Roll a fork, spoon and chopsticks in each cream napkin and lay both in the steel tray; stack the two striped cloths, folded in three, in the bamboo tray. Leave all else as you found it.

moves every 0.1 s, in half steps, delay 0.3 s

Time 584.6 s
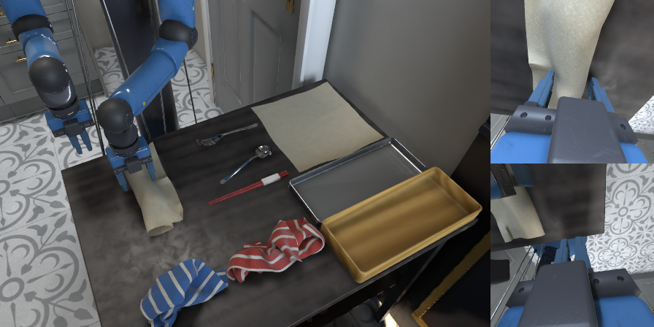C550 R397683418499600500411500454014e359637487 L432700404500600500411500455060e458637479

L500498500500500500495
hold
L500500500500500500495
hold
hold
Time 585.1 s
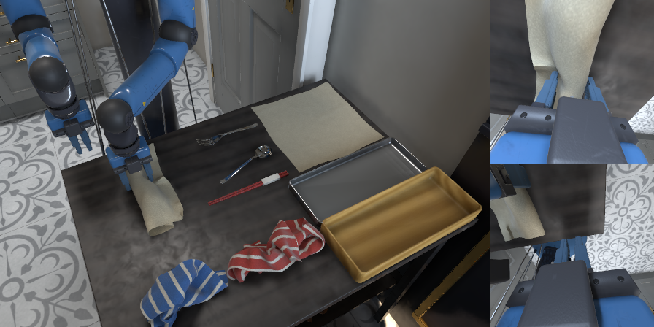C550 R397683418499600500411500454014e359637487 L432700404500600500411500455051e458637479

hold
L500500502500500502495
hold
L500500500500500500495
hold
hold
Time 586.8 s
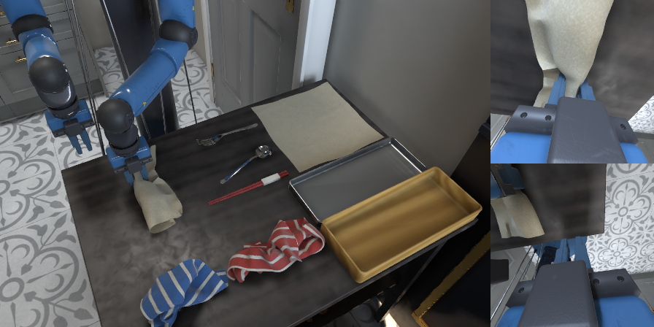C550 R397683418500600500411500454014e359637487 L432700404500600500411500455026e458637479

L500500500500500500497
hold
L500500502500500500495
hold
hold
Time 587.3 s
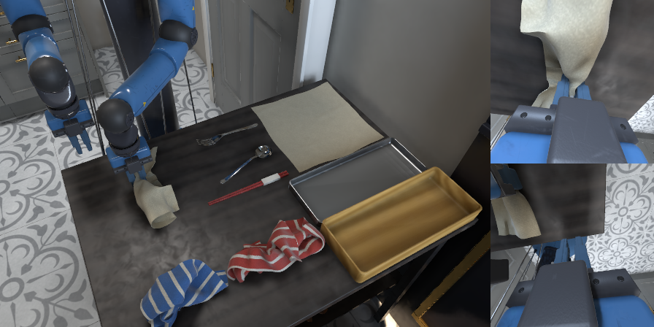C550 R397683418500600500411500454014e359637487 L432700404500600500411500455016e458637479

hold
hold
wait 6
L500498500
L500492502
L500488502
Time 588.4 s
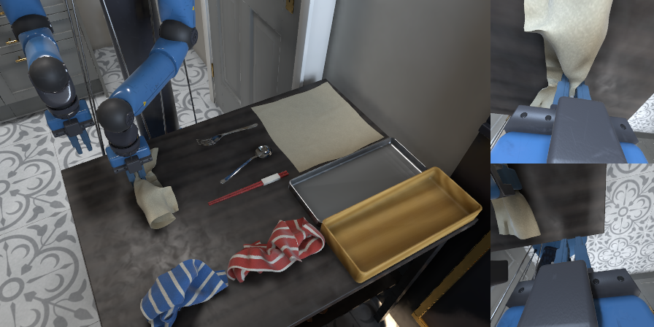C550 R397683418500600500411500454014e359637487 L432700404500600500411500454015e458637479

L500486502
L502486500
L502484500
L504478500500498500500
L506474500500496500500
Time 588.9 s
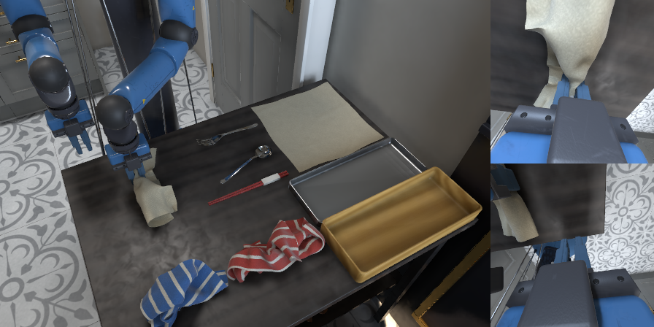C550 R397683418499600500411500454014e359637487 L432697404500600500411500455015e458637479

L508472500500496500500
L508472500500496498500
L508472500500496498500
L506472498500496500500
L506474500500496500500
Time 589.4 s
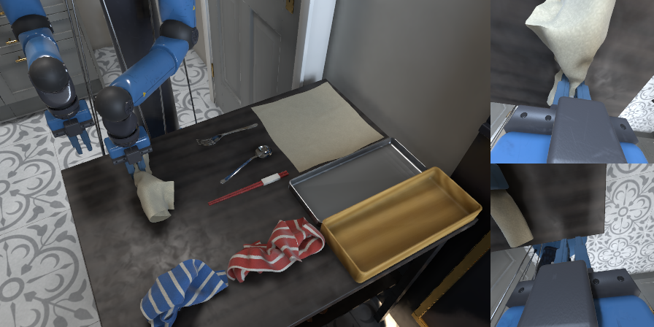C550 R397683418500600500411500454014e359637487 L433691404500600500412500452015e459637480

L506476500500496500500
L506482500
L504490500500498500500
L500496500
hold
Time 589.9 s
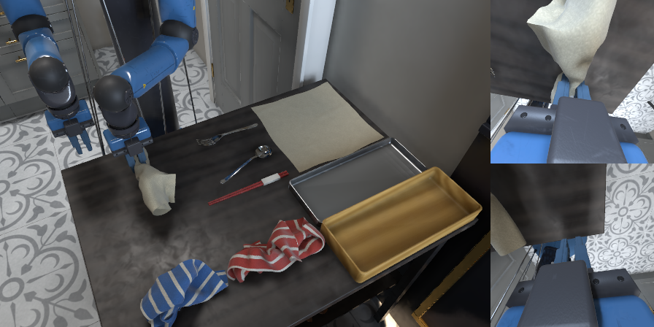C550 R397683418499600500411500454014e359637487 L435684404500600500414500449015e459637479

hold
hold
hold
hold
hold
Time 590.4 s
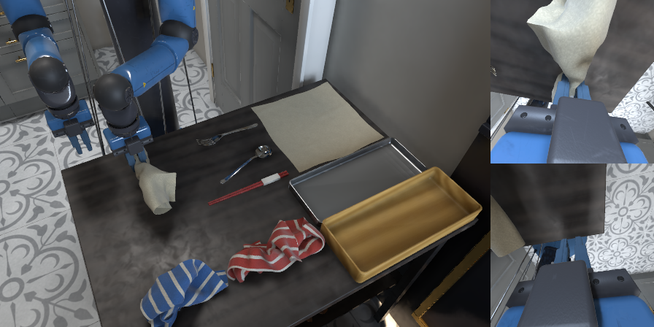C550 R397683418499600500411500454014e359637487 L435684404500600500414500449015e459637479

hold
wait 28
L506498500500498500500
L530492502498490500500
L554484503496480500500
L566482504496476498500
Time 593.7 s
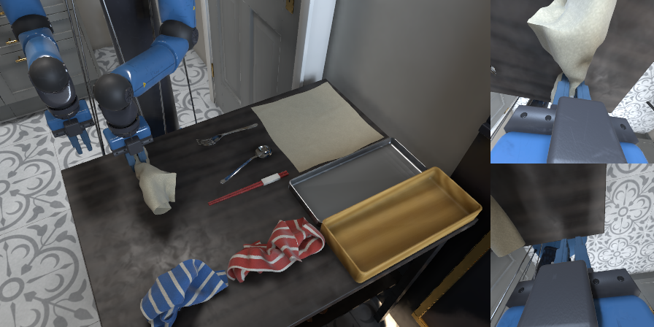C550 R397683418499600500411500454014e359637487 L435684404500600500414500448015e459637479

L570480504498476498500
L570480504498476498500
L568482502496476498500
L568484502496476498500
L570484502496476498500
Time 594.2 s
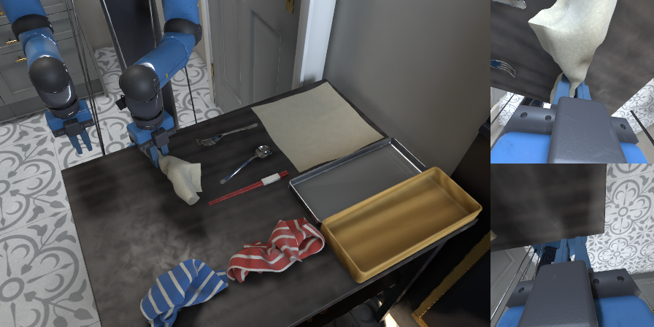C550 R397683418500600500411500454014e359637487 L451679404500600498426499433015e461637483

L572488500496474498500
L576492498496474498500
L578494496496474500500
L578496494494472500500
L578496494494472498500
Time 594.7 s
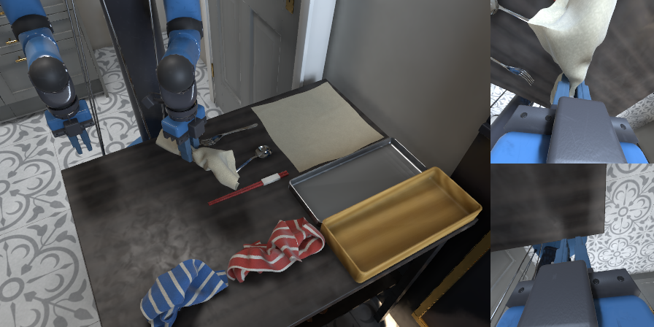C550 R397683418500600500411500454014e359637487 L471676405502600494444496417015e462638485

L578494496496472498500
L578494496494472500500
L578496496494472500500
L578496494496472500500
L578494494496472500500
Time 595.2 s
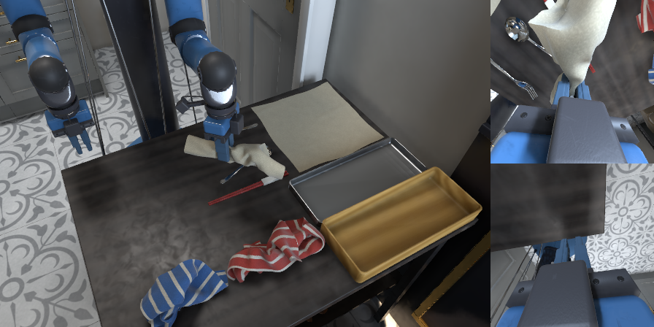C550 R397683418500600500411500454014e359637487 L492675403504599490467492406015e464637482

L578494496494472498500
L578496496494472498500
L578496496494474500500
L576496494496476500500
L574500492496478500500
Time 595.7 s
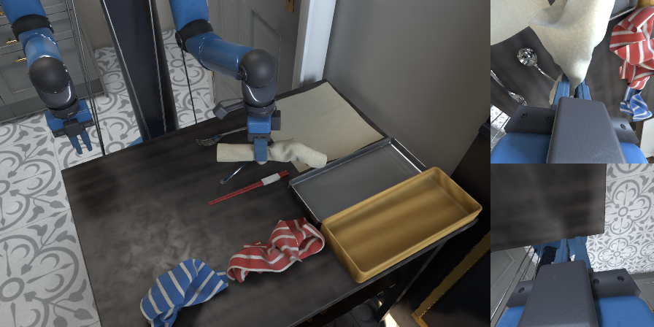C550 R397683418500600500411500454014e359637487 L514674402506599486493487401015e469636477

L571502488494480500500
L571504486494482500500
L569504486496484500500
L569504488496484500500
L569504486494484500500
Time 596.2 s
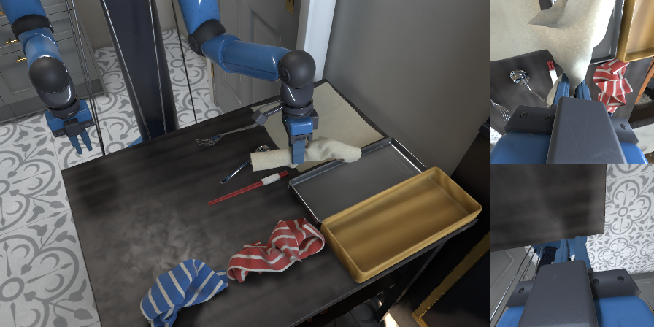C550 R397683418500600500411500454014e359637487 L533674400508598483513482402015e478634470

L569504486494484500500
L569504486494484500500
L569504486494484500500
L569504488496484500500
L563506489496484502500
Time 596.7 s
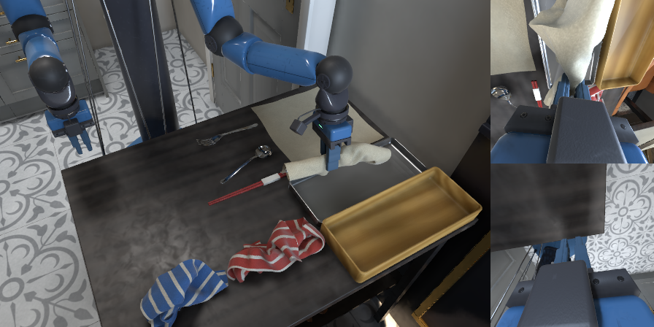C550 R397683418500600500411500454014e359637487 L552676396509598480528478407015e489629463

L557508489496486500500
L544510490496490500500
L528514493
L516516493
L510518493
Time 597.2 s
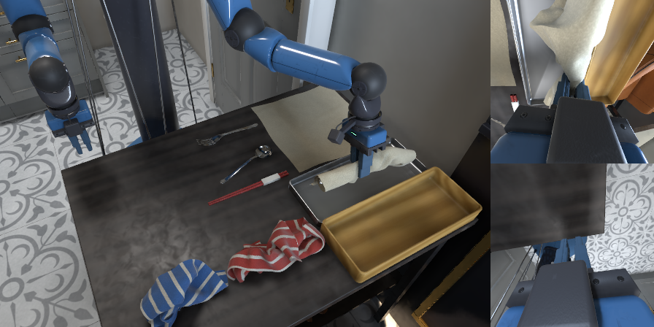C550 R397683418499600500411500454014e359637487 L570678393511597478542475413015e502621456

L508516496500500498505
L506514496
L506510496
L504504498
L500500500
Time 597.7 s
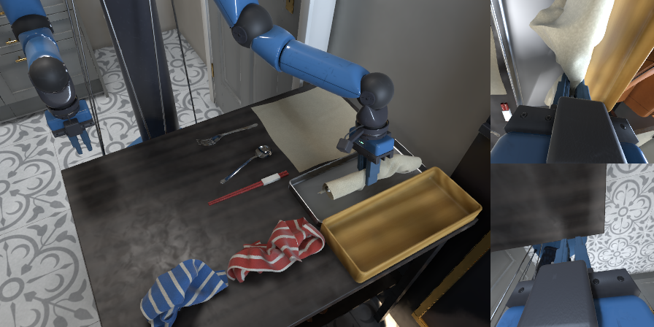C550 R397683418499600500411500454014e359637487 L576684391512597477544474414015e506618454

hold
hold
hold
hold
hold
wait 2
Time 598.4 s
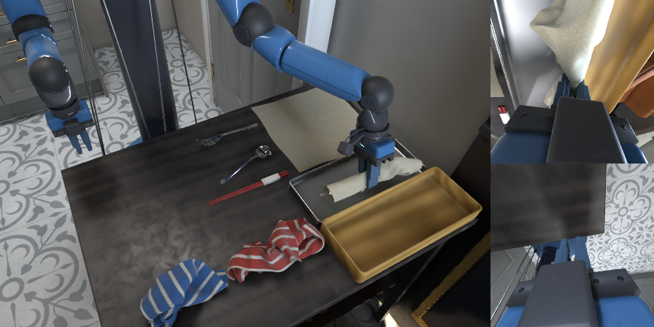C550 R397683418499600500411500454014e359637487 L576685390512597477544474414015e507617453

hold
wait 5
L500508500
L500516500
L500518500500498500500
L500516500
